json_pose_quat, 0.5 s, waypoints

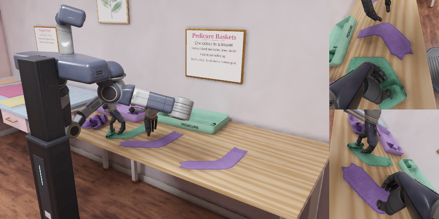R 427 -100 87, 0 1 -100, 71 70 1, 35, tips 15 22 124, 21 72 125, 4 71 125, -12 71 121, -28 74 109. L 416 160 32, -20 23 -95, -55 77 31, 25, tips 15 -27 124, 21 -67 125, 4 -67 125, -13 -67 122, -27 -70 110. Base. Camera -740 -1130 751, 75 58 -32, 61 -79 -2
{"right": {"position": [0.427, -0.100, 0.087], "rotation": [0.001, -0.384, -0.923, -0.003], "gripper": 0.035, "thumb": [0.015, 0.022, 0.124], "index": [0.021, 0.072, 0.125], "middle": [0.004, 0.071, 0.125], "ring": [-0.012, 0.071, 0.121], "little": [-0.028, 0.074, 0.109]}, "left": {"position": [0.416, 0.160, 0.032], "rotation": [0.063, 0.304, -0.940, -0.142], "gripper": 0.025, "thumb": [0.015, -0.027, 0.124], "index": [0.021, -0.067, 0.125], "middle": [0.004, -0.067, 0.125], "ring": [-0.013, -0.067, 0.122], "little": [-0.027, -0.070, 0.110]}, "base": [0.000, 0.000, 0.000]}

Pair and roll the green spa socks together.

{"right": {"position": [0.427, -0.099, 0.087], "index": [0.021, 0.073, 0.124], "middle": [0.004, 0.072, 0.125]}, "left": {"position": [0.425, 0.148, 0.034], "rotation": [0.041, 0.305, -0.949, -0.068]}}
